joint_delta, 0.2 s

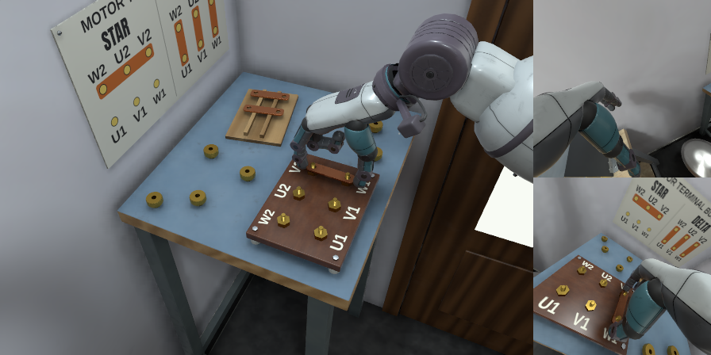R joints 20 23 6 99 24 -73 -1, 670 -408 46, 1 0 -100, 100 -1 1, 52, tips 22 9 153, 22 108 154, 9 55 85. L joints 61 19 -27 91 23 -95 26, 825 151 329, 0 0 -100, -100 0 0, 119, tips 21 13 152, 30 -130 154, 6 -130 154. Torso joints 554. Base. Camera 518 105 570, 33 -62 -71, -90 -43 -4

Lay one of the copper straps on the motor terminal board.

R500500500500500500500501t500499500i500501500m500500500 B500500500
